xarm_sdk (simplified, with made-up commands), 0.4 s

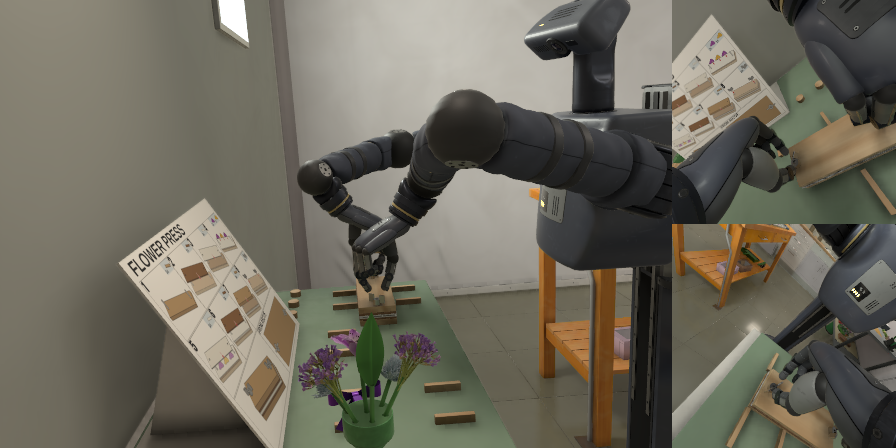R 475 -94 86, 0 0 -100, -100 -10 0, 6, tips 15 32 124, 15 62 125, 6 43 74, -10 40 66, -21 39 59. L 470 62 86, 0 0 -100, -100 -10 0, 7, tips 15 -31 124, 15 -63 125, 6 -44 74, -10 -40 67, -21 -39 60. Base. Camera 486 1042 423, 5 -98 -21, -100 -3 -8
right.set_servo_cartesian([475.5, -94.1, 85.7, 179.9, -0.2, -84.4])
right.set_gripper_position(55)
right.move_thumb(14.7, 31.6, 124.2)
right.move_index(15.3, 62.3, 125.2)
right.move_middle(6.5, 43.3, 74.2)
right.move_ring(-9.5, 40.1, 65.6)
right.move_little(-21.5, 39.1, 59.1)
left.set_servo_cartesian([470.4, 62.3, 86.3, 180.0, 0.3, -84.4])
left.set_gripper_position(65)
left.move_thumb(14.7, -30.9, 124.3)
left.move_index(15.5, -62.7, 125.0)
left.move_middle(6.5, -43.9, 73.9)
left.move_ring(-9.8, -40.0, 66.6)
left.move_little(-20.8, -39.0, 59.6)
base.move(0.0, 0.0, 0.0)

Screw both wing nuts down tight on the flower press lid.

right.set_servo_cartesian([477.0, -93.5, 71.4, 180.2, 0.1, -81.7])
right.set_gripper_position(52)
right.move_thumb(14.8, 31.5, 124.2)
right.move_index(15.2, 61.7, 124.9)
right.move_middle(6.4, 43.4, 74.3)
right.move_ring(-9.6, 40.0, 65.5)
right.move_little(-21.3, 39.1, 59.1)
left.set_servo_cartesian([469.8, 61.2, 71.0, 179.9, -0.2, -79.6])
left.set_gripper_position(68)
left.move_thumb(14.5, -30.5, 124.7)
left.move_index(15.4, -62.5, 124.9)
left.move_middle(6.4, -43.9, 74.0)
left.move_ring(-9.9, -40.0, 66.7)
left.move_little(-20.4, -39.1, 59.6)
